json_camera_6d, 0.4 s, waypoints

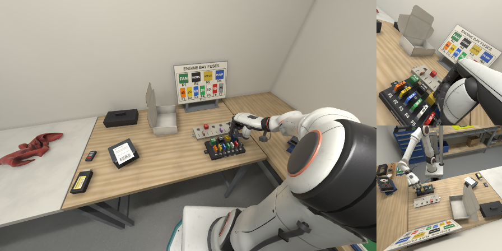R 246 51 721, -23 58 78, -53 -75 40, 0, tips 30 63 114, 25 67 176, 9 62 106, -15 57 94, -31 55 85. Base. Camera 641, 0 -72 -69
{"arm": {"position": [0.246, 0.051, 0.721], "rotation": [-0.815, 0.322, -0.482, -0.532, -0.746, 0.400], "gripper": 0.000, "thumb": [0.030, 0.063, 0.114], "index": [0.025, 0.067, 0.176], "middle": [0.009, 0.062, 0.106], "ring": [-0.015, 0.057, 0.094], "little": [-0.031, 0.055, 0.085]}, "base": [0.000, 0.000, 0.000]}

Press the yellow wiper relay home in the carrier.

{"arm": {"position": [0.248, 0.058, 0.729], "rotation": [-0.814, 0.321, -0.485, -0.532, -0.747, 0.398], "gripper": 0.000, "thumb": [0.030, 0.063, 0.114], "index": [0.024, 0.068, 0.177], "middle": [0.009, 0.062, 0.106], "ring": [-0.015, 0.057, 0.094], "little": [-0.031, 0.056, 0.085]}, "base": [0.000, 0.000, 0.000]}
